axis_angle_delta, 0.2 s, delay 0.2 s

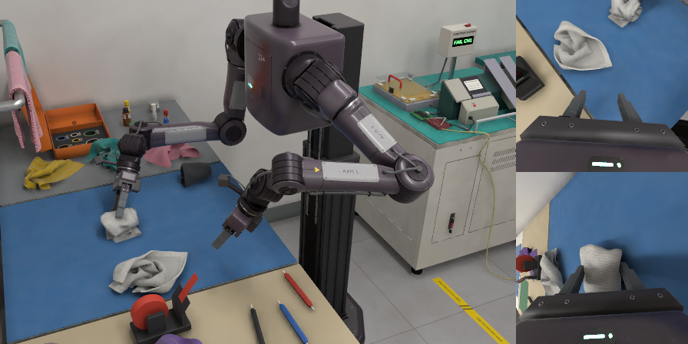R 546 -68 817, 44 55 -71, 6 -81 -59, 66. L 341 248 892, 41 -40 -82, -71 -71 0, 59. Base. Camera 734 1334 1744, -36 -79 -50, -91 41 -1

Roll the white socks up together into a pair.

right position: -0.1 1.0 -0.9; rotation: 0.91 0.26 0.33 2.5; gripper: 6.0
left position: 0.1 0.1 -0.1; rotation: -0.77 0.64 0.03 0.2
base: 0.0 0.0 0.0
